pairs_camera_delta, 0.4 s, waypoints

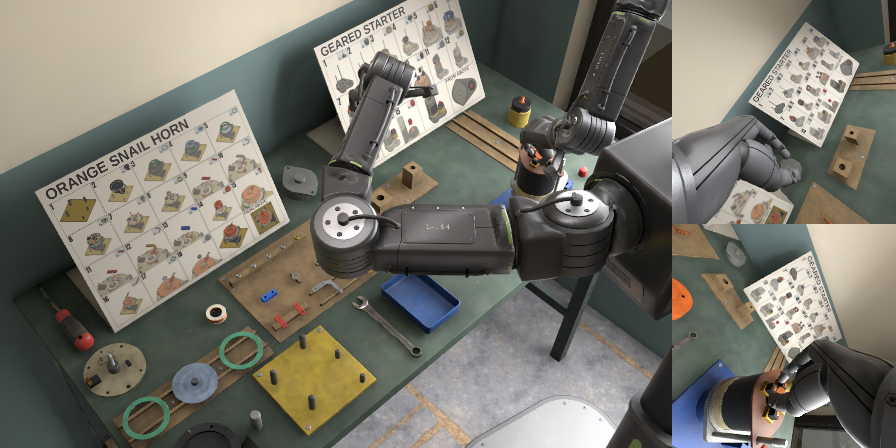R 388 -132 1435, 24 41 88, -64 -61 46, 8, tips 13 25 105, 13 54 105, 5 36 62, -8 34 56, -18 33 50. L 72 -184 1366, 1 67 74, 25 72 -65, 8, tips 13 -25 105, 13 -54 105, 6 -37 62, -8 -33 56, -18 -33 50. Base. Camera 1164, -1 -67 -74

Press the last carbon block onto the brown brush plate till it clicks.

R: position x=+8 y=+0 z=-10 rotation rx=-11.2 ry=-6.0 rz=+6.7 grip=+1 thumb thumb_x=+0 thumb_y=+0 thumb_z=+0 index index_x=+0 index_y=+0 index_z=+0 middle middle_x=+0 middle_y=+0 middle_z=+0 ring ring_x=+0 ring_y=+0 ring_z=+0 little little_x=+0 little_y=+0 little_z=+0 | L: position x=+0 y=+0 z=+0 rotation rx=+0.0 ry=+0.0 rz=+0.0 grip=-1 thumb thumb_x=+0 thumb_y=+0 thumb_z=+0 index index_x=+0 index_y=+0 index_z=+0 middle middle_x=+0 middle_y=+0 middle_z=+0 ring ring_x=+0 ring_y=+0 ring_z=+0 little little_x=+0 little_y=+0 little_z=-1 | base forward=+0 left=+0 turn_left=+0.0
